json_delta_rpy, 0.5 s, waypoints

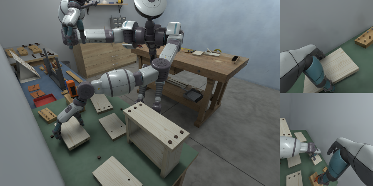R 692 -274 463, 0 -1 -100, 100 2 0, 63, tips 22 -1 153, 22 110 155, 9 55 93. L 923 -252 51, -1 -4 -100, -86 50 -1, 106, tips 21 2 154, 30 -125 155, 6 -124 154. Base. Camera 1363 277 646, -81 -24 -53, -28 96 0

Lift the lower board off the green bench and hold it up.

{"right": {"position": {"x": 54.0, "y": -52.5, "z": -25.9}, "rotation": {"roll": -2.0, "pitch": -1.7, "yaw": 16.0}, "grip": 0.29, "thumb": {"thumb_x": 1.6, "thumb_y": 19.9, "thumb_z": -12.2}, "index": {"index_x": 3.4, "index_y": -20.8, "index_z": -19.7}, "middle": {"middle_x": 0.0, "middle_y": 0.0, "middle_z": -0.1}}, "left": {"position": {"x": -1.9, "y": 2.4, "z": 69.3}, "rotation": {"roll": -18.7, "pitch": 6.5, "yaw": 4.3}, "grip": 0.77, "thumb": {"thumb_x": 1.0, "thumb_y": -43.6, "thumb_z": -1.7}, "index": {"index_x": -0.7, "index_y": 26.6, "index_z": 3.7}, "middle": {"middle_x": 0.1, "middle_y": 16.7, "middle_z": 0.0}}, "base": {"forward": 0.1, "left": 0.2, "turn_left": 0.0}}
